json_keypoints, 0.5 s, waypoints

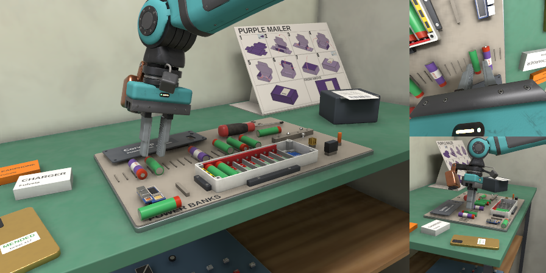R 555 239 901, 0 23 -97, 4 97 23, 22. Camera 25 431 1106, 82 -47 -32, -51 -86 -5
{"arm": {"points": [554.9, 211.3, 1017.5, 554.4, 218.6, 895.8, 556.3, 259.5, 905.6]}}

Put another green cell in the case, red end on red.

{"arm": {"points": [554.8, 210.1, 995.2, 554.6, 217.6, 873.6, 556.5, 258.5, 883.4]}}
